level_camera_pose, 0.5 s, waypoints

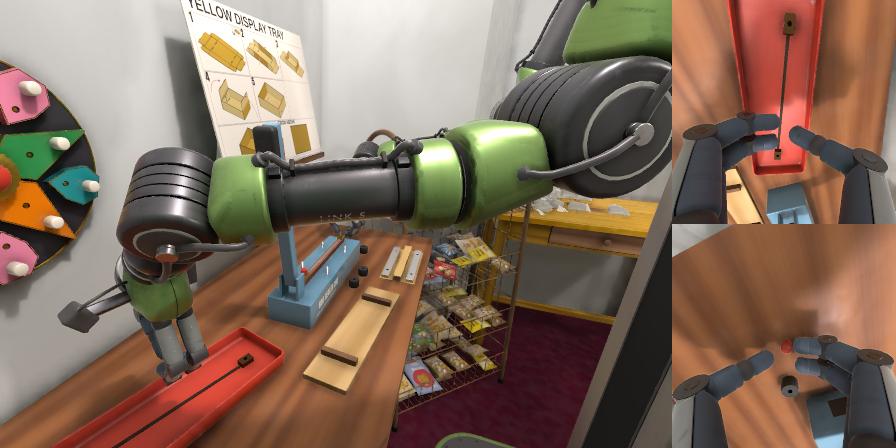R 27 364 890, 1 100 0, 81 -1 -59, 19, tips 0 -19 130, 12 17 130, -12 18 131. L -196 304 318, -5 100 4, -75 -7 65, 9, tips 0 14 129, 12 -13 131, -12 -13 131. Base. Camera 382, 1 35 94, 100 -2 0
R507591473501600500581499441019t500500500i500500500m500500500 L451576329495600504425493565009t500500500i500500500m500500500 B500500500

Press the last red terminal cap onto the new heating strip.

R507594472501600500581499441019 Lt500501500i500500499m500501499
